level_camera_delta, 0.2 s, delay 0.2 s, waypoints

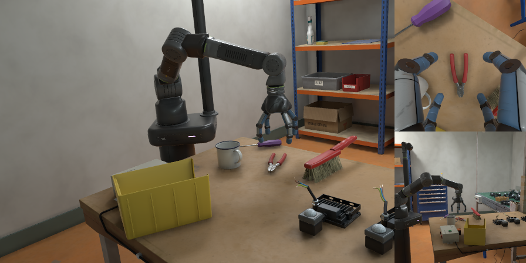R 242 409 1271, -1 100 0, 36 0 -93, 117, tips 0 -66 147, 67 0 147, 0 67 147, -66 0 147. Camera 500, -3 28 96, 99 11 0

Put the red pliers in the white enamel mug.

R496498495500497500500t500499500i500500500m500500500r500500500
